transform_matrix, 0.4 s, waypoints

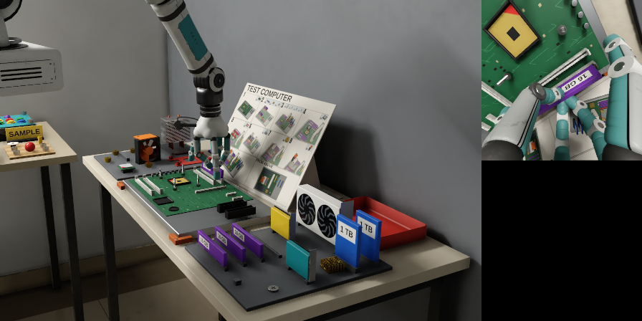R 666 141 60, 4 2 -100, 99 -16 4, 3, tips 0 -7 143, 89 -28 145, 5 9 146, -5 9 146, -89 -29 145. Base. Camera -219 -1172 555, 58 76 -29, 80 -60 0
matrix: 0.161 0.986 0.039 0.666 0.987 -0.162 0.021 0.141 0.027 0.035 -0.999 0.060; gripper: 0.003; thumb: 0.000 -0.007 0.143; index: 0.089 -0.028 0.145; middle: 0.005 0.009 0.146; ring: -0.005 0.009 0.146; little: -0.089 -0.029 0.145
base: 0.000 0.000 0.000

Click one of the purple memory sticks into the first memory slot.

matrix: 0.161 0.986 0.030 0.663 0.987 -0.162 0.018 0.137 0.023 0.026 -0.999 0.087; gripper: 0.005; thumb: 0.000 -0.009 0.144; middle: 0.006 0.009 0.146; ring: -0.006 0.009 0.146; little: -0.089 -0.028 0.145
